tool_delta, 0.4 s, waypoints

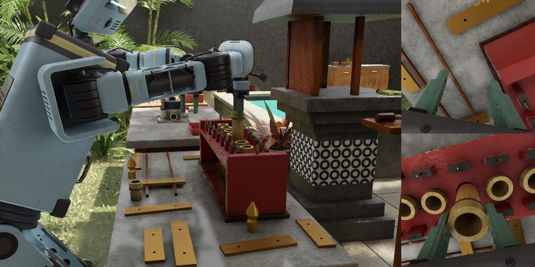R 129 231 1347, -1 100 0, 14 0 -99, 45. L -51 266 1680, 1 100 0, 86 -1 -52, 53. Base. Camera 506, 0 22 98, 100 1 0

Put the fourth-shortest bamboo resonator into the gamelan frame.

R500497537500500500491 L500500500500500500500 B500500500
